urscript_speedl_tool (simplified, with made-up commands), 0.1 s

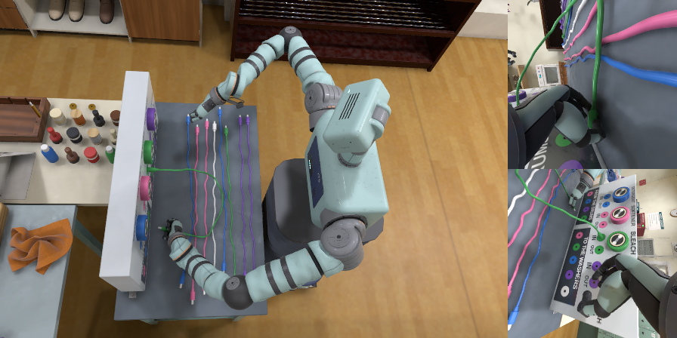R -68 1159 762, -46 82 34, -59 0 -81, 14, tips 14 21 90, 14 58 92, 6 36 62. L -157 1379 387, -64 75 14, -22 -1 -98, 6, tips 14 -25 91, 15 -51 92, 6 -36 62. Base. Camera 1382, 11 90 43, 99 -12 0

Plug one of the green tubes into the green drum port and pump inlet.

right: speedl(in_tool([0.000, 0.000, 0.000, 0.00, 0.00, 0.00]), a=5)
right: rq_move(210)
right: set_thumb([0.000, 0.000, 0.000])
right: set_index([0.000, 0.000, 0.000])
right: set_middle([0.000, 0.000, 0.000])
left: speedl(in_tool([0.000, 0.000, 0.000, 0.00, 0.00, 0.00]), a=5)
left: rq_move(255)
left: set_thumb([0.005, -0.030, -0.011])
left: set_index([0.006, 0.026, -0.016])
left: set_middle([0.000, 0.000, -0.016])
set_base([0.000, 0.000, 0.00])
